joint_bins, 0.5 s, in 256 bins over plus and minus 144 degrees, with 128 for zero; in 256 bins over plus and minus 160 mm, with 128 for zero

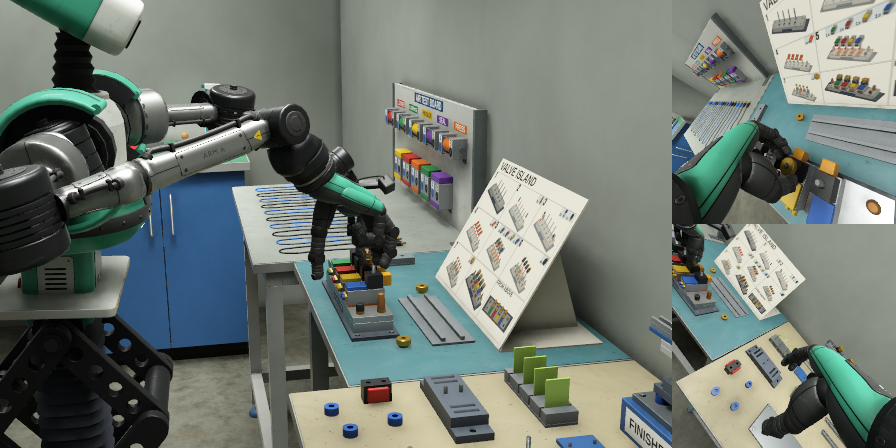R joints 111 96 -96 131 86 -64 16, 398 -304 254, 1 -1 -100, 94 35 1, 82, tips 15 -2 124, 24 95 126, 7 95 125, -10 40 66, -21 39 59. L joints 93 39 -104 102 54 -93 117, 518 181 114, 0 0 -100, -64 -77 -1, 29, tips 15 -25 124, 23 -69 125, 7 -69 125, -10 -40 66, -21 -39 59. Torso joints 321. Base. Camera 218 -1355 582, 15 96 -25, 99 -16 -2

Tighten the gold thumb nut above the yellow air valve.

128 128 128 128 128 128 128 220 128 128 128 128 128 128 128 128 128 128 128 128 128 128 128 128 128 128 128 128 128 128 53 128 125 128 128 132 128 128 133 128 128 128 128 128 128 128 128 128 128 128
